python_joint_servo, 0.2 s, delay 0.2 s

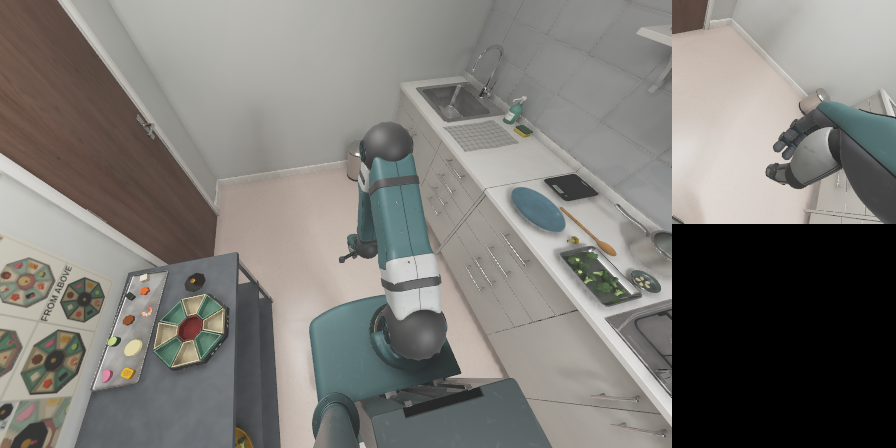R joints 2 52 138 -41 -2, 420 0 132, -10 -2 -99, 99 -1 -10, 17, tips 15 31 125, 21 63 126, 4 63 125. Torso joints 865. Base. Camera 12 159 985, 55 -11 -83, -20 -98 0
arm.servo_j([0.038, 0.913, 2.404, -0.723, -0.036])
arm.gripper.move(0.017)
arm.move_thumb(0.015, 0.031, 0.125)
arm.move_index(0.021, 0.063, 0.126)
arm.move_middle(0.004, 0.063, 0.125)
torso.move(0.865)
base.move(0.000, 0.000, 0.000)

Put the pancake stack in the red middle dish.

arm.servo_j([0.039, 0.909, 2.416, -0.734, -0.037])
arm.move_thumb(0.015, 0.030, 0.125)
arm.move_middle(0.003, 0.064, 0.125)
base.move(0.076, 0.000, 0.001)
